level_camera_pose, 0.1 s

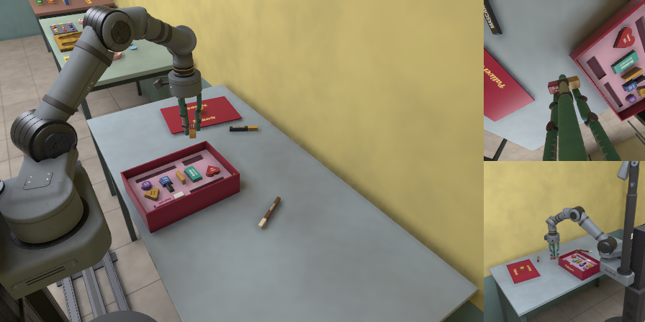R -176 639 976, 0 100 0, 59 0 -81, 35. Base. Camera 755, 0 63 78, 100 0 0
R456660494500600500559500419035 B500500500

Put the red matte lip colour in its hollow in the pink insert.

R457658487500600499527499404030
